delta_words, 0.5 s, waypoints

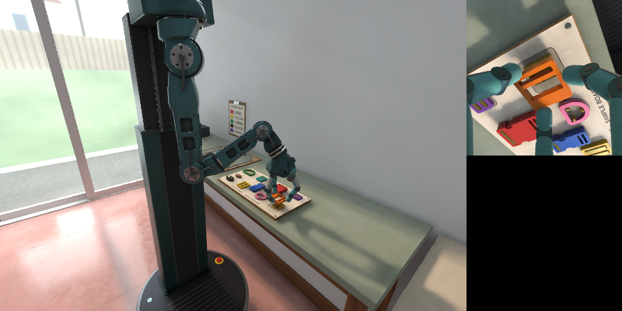R 163 407 650, 1 100 0, -92 1 39, 50, tips 0 -34 153, 26 15 152, -31 18 153. Base. Camera 463, 0 36 93, 100 0 0

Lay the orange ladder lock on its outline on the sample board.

R down 19 tipaway 0 close 15t500505499i498501499m506496498 B500500500
